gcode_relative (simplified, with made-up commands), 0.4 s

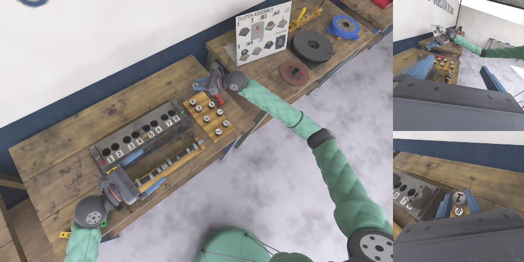R 927 -297 164, 68 49 -55, 58 -82 0, 34. L 668 101 314, 9 -99 -7, -100 -9 3, 110. Base. Camera 481 118 983, 28 -30 -91, -59 -80 8

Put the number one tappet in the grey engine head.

T1 G91 G1 X-5.7 Y87.4 Z42.0 A-0.1 B0.0 C9.2 S25.0
T2 G91 G1 X0.1 Y0.3 Z-0.1
